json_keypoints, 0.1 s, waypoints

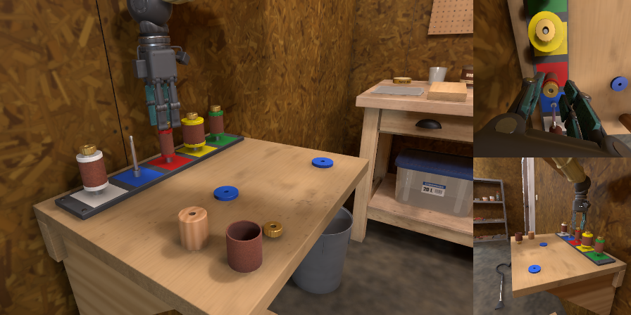R 924 -420 998, 1 0 -100, -70 72 0, 39. Base. Camera 631 208 1165, 19 -91 -37, -98 -19 -4
{"arm": {"points": [922.8, -420.0, 1117.7, 944.3, -440.7, 997.8, 903.5, -398.6, 997.6]}, "base": [0.0, 0.0, 0.000]}

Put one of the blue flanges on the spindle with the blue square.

{"arm": {"points": [896.3, -399.4, 1138.0, 921.3, -416.7, 1018.2, 873.4, -382.9, 1017.7]}, "base": [0.2, 0.0, 0.001]}
